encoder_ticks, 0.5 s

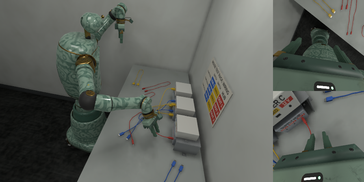R joints 108 88 -111 101 79 -72 87, 480 -589 75, 37 -34 -86, -69 -73 0, 26. L joints 140 31 -81 110 -93 130 -140, 333 105 394, 0 0 -100, 0 -100 0, 110. Torso joints 272. Base. Camera 215 -1102 793, 18 78 -60, 98 -18 7
3272,3047,781,3194,2948,1228,3040,26,3643,2405,1125,3300,985,3528,454,110,272,0,0,2048

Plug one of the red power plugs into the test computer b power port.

3236,3117,808,3351,3022,888,3627,26,3643,2405,1126,3300,985,3528,455,110,272,0,0,2048
